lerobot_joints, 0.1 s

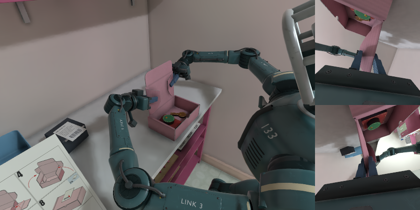R joints 97 64 -102 76 -17 72 -82, 519 -266 938, 10 92 -37, -99 14 9, 8. L joints 80 13 -73 62 -46 61 -59, 537 -111 939, -16 -92 -36, 98 -13 -11, 30. Torso joints 247. Base. Camera 210 434 1359, 39 -71 -58, -88 -47 -2
{"right_j1.pos": 97.4, "right_j2.pos": 64.2, "right_j3.pos": -102.3, "right_j4.pos": 76.4, "right_j5.pos": -16.8, "right_j6.pos": 71.8, "right_j7.pos": -81.9, "right_grip.pos": 7, "left_j1.pos": 80.1, "left_j2.pos": 13.3, "left_j3.pos": -72.6, "left_j4.pos": 62.4, "left_j5.pos": -46.2, "left_j6.pos": 60.6, "left_j7.pos": -59.2, "left_grip.pos": 28, "t1.pos": 247.3, "forward.pos": 0.0, "left.pos": 0.0, "turn_left.pos": 0.0}

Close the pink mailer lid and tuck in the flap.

{"right_j1.pos": 97.4, "right_j2.pos": 64.1, "right_j3.pos": -102.3, "right_j4.pos": 76.5, "right_j5.pos": -16.8, "right_j6.pos": 71.8, "right_j7.pos": -81.9, "right_grip.pos": 4, "left_j1.pos": 80.2, "left_j2.pos": 12.4, "left_j3.pos": -72.7, "left_j4.pos": 61.4, "left_j5.pos": -46.2, "left_j6.pos": 60.7, "left_j7.pos": -59.4, "left_grip.pos": 8, "t1.pos": 247.4, "forward.pos": -0.2, "left.pos": 0.1, "turn_left.pos": 0.0}
